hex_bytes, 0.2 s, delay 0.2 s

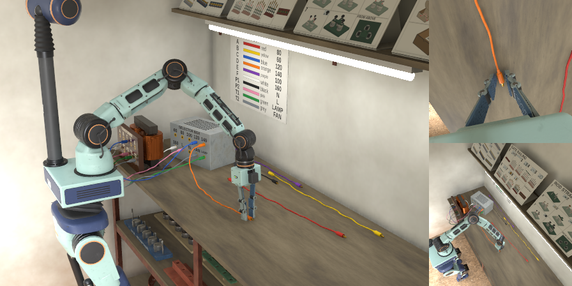R 118 944 2025, 5 100 -7, 80 0 60, 24. Base. Camera 966, 0 31 95, 100 1 0

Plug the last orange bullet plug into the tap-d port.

7FD7FF805800800800FFF800800800
